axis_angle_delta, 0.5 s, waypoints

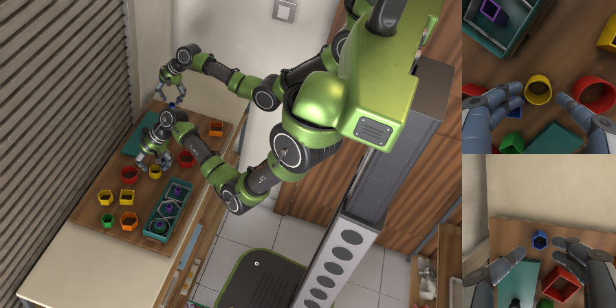R 701 -272 921, -3 -1 -100, -93 -36 3, 37, tips 0 -27 145, 12 26 146, -12 26 146. L 575 50 906, -2 -2 -100, 76 65 -2, 48, tips 0 33 145, 12 -32 147, -12 -32 147. Base. Camera 6 901 2162, 22 -62 -75, -89 -44 11

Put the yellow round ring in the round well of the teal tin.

right position: 0.0 0.0 0.0; gripper: 3.7; thumb: 0.0 0.0 0.0; index: 0.0 0.0 0.0; middle: 0.0 0.0 0.0
left position: 0.0 -0.1 -1.2; rotation: -0.34 -0.93 0.10 0.1; gripper: 2.2; thumb: 0.0 -0.6 0.0; index: 0.0 0.6 0.0; middle: 0.0 0.6 0.0
base: 0.0 0.0 0.0
